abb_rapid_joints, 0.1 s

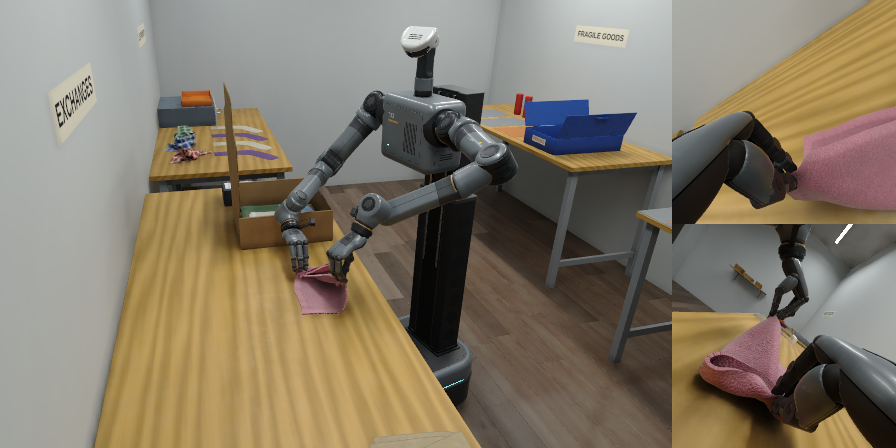R joints 34 21 -46 77 92 -36 -60, 570 101 43, 12 49 -86, 22 83 51, 0, tips 16 34 123, 24 49 124, 6 49 125, -13 48 121. L joints 42 85 -74 118 29 -44 80, 553 309 113, 0 1 -100, -100 -9 0, 0, tips 17 -34 123, 24 -50 125, 6 -49 125, -13 -47 121. Torso joints 717. Base. Camera 1207 1431 860, -45 -79 -41, -87 49 1
T_ROB_R: MoveAbsJ [34.4,20.6,-46.1,77.4,92.0,-35.9,-59.6], vmax, fine, tool0;
T_ROB_R: g_MoveTo 0.0;
T_ROB_R: Set_thumb [16.1,34.3,122.8];
T_ROB_R: Set_index [23.6,48.8,124.2];
T_ROB_R: Set_middle [5.6,48.6,125.1];
T_ROB_R: Set_ring [-12.6,47.6,121.2];
T_ROB_L: MoveAbsJ [42.0,84.8,-74.1,117.8,28.9,-44.2,80.0], vmax, fine, tool0;
T_ROB_L: g_MoveTo 0.0;
T_ROB_L: Set_thumb [16.7,-34.1,122.8];
T_ROB_L: Set_index [23.7,-49.6,124.7];
T_ROB_L: Set_middle [5.6,-48.7,124.6];
T_ROB_L: Set_ring [-12.6,-47.5,121.1];
Set_torso [717.1];
Set_base [0.0,0.0,0.0];

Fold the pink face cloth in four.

T_ROB_R: MoveAbsJ [34.5,20.5,-46.1,77.3,92.0,-35.9,-59.6], vmax, fine, tool0;
T_ROB_R: Set_thumb [21.4,66.4,107.9];
T_ROB_R: Set_index [21.6,28.3,113.2];
T_ROB_R: Set_middle [5.6,37.7,118.8];
T_ROB_R: Set_ring [-13.1,47.5,121.2];
T_ROB_L: MoveAbsJ [42.2,82.0,-74.2,113.7,28.0,-41.9,78.3], vmax, fine, tool0;
T_ROB_L: Set_thumb [21.4,-66.3,107.8];
T_ROB_L: Set_index [21.6,-27.8,113.4];
T_ROB_L: Set_middle [5.6,-38.1,118.2];
T_ROB_L: Set_ring [-13.1,-48.2,121.1];
